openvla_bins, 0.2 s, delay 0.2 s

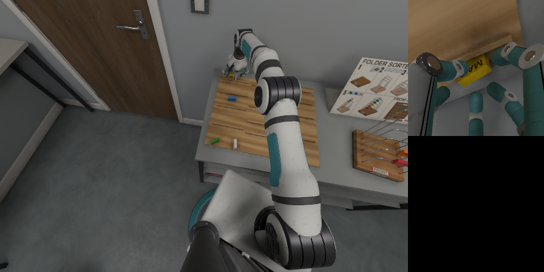R 174 -367 962, 0 21 98, 1 -98 21, 32, tips 0 -27 146, 41 -13 147, 13 18 147, -13 18 147, -41 -13 146. Base. Camera 765, 0 -43 -91

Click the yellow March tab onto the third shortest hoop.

128 129 129 128 128 128 52 128 128 128 128 128 128 128 128 128 128 128 128 128 128 128 128 128 128
